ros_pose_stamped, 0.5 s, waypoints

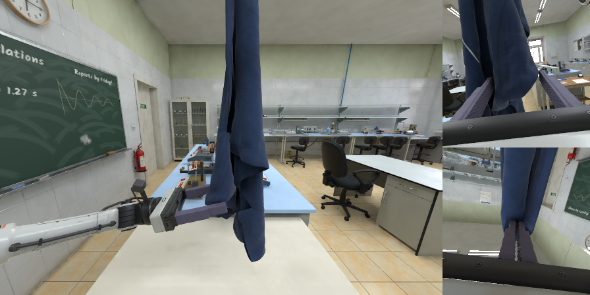R 541 -48 1700, 99 17 0, -17 99 0, 5. L 525 0 1203, 3 -98 21, -100 -3 0, 95. Base. Head 0 12. Camera 163 0 1415, 98 0 -21, 0 -100 0
right_pose: {position: {x: 0.5409, y: -0.0483, z: 1.6997}, orientation: {x: -0.060, y: 0.706, z: 0.060, w: 0.703}}
right_gripper: {position: 0.0049}
left_pose: {position: {x: 0.5248, y: 0.0004, z: 1.2031}, orientation: {x: 0.450, y: -0.438, z: 0.557, w: 0.543}}
left_gripper: {position: 0.0951}
base: {forward: 0.0000, left: 0.0000, turn_left: 0.000}
head: {pan: 0.000, tilt: 0.212}

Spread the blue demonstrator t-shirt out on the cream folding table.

right_pose: {position: {x: 0.5404, y: -0.0477, z: 1.7004}, orientation: {x: -0.060, y: 0.706, z: 0.062, w: 0.703}}
right_gripper: {position: 0.0029}
left_pose: {position: {x: 0.5326, y: -0.0009, z: 1.2031}, orientation: {x: 0.453, y: -0.440, z: 0.556, w: 0.540}}
left_gripper: {position: 0.0565}
base: {forward: -0.0004, left: 0.0000, turn_left: 0.000}
head: {pan: 0.000, tilt: 0.215}
